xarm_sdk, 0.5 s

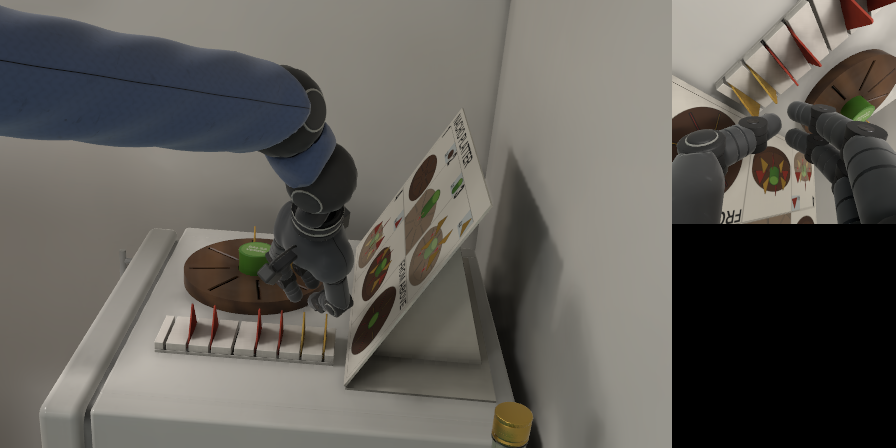R 783 -90 90, -5 57 -82, -73 54 42, 4, tips 0 -14 176, 15 13 178, -15 13 178. Camera 839 -1066 607, -3 92 -39, 100 6 6
arm.set_servo_cartesian([783.1, -89.9, 90.1, 152.7, 22.8, -138.1])
arm.set_gripper_position(23)
arm.move_thumb(0.0, -14.1, 176.4)
arm.move_index(15.2, 12.6, 178.3)
arm.move_middle(-15.2, 12.5, 178.5)

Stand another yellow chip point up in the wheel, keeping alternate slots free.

arm.set_servo_cartesian([782.8, -90.0, 69.0, 152.7, 22.8, -138.1])
arm.set_gripper_position(21)
arm.move_thumb(0.0, -13.3, 176.6)
arm.move_index(15.2, 12.3, 178.2)
arm.move_middle(-15.2, 12.1, 178.0)
